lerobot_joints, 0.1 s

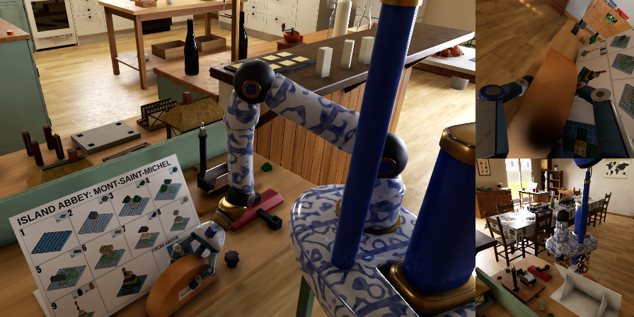R joints -59 58 -2 125 121 63 -91, 135 468 835, -41 77 -50, 88 47 0, 45, tips 0 -45 147, 18 14 144, -18 14 144. Torso joints 575. Base. Camera -546 583 1573, 81 -30 -51, -34 -94 2
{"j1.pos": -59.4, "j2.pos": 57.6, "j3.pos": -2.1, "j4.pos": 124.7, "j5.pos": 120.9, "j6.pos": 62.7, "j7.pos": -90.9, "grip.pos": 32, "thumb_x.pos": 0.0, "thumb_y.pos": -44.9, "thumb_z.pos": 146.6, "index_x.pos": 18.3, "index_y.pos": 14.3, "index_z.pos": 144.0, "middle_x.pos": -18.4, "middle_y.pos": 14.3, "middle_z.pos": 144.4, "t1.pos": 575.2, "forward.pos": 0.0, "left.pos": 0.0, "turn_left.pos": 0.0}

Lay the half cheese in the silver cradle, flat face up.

{"j1.pos": -60.3, "j2.pos": 55.4, "j3.pos": -3.0, "j4.pos": 125.9, "j5.pos": 120.5, "j6.pos": 62.9, "j7.pos": -89.5, "grip.pos": 21, "thumb_x.pos": 0.0, "thumb_y.pos": -19.2, "thumb_z.pos": 139.5, "index_x.pos": 15.3, "index_y.pos": -3.7, "index_z.pos": 139.1, "middle_x.pos": -14.4, "middle_y.pos": -3.7, "middle_z.pos": 138.4, "t1.pos": 575.3, "forward.pos": 0.1, "left.pos": 0.0, "turn_left.pos": 0.0}
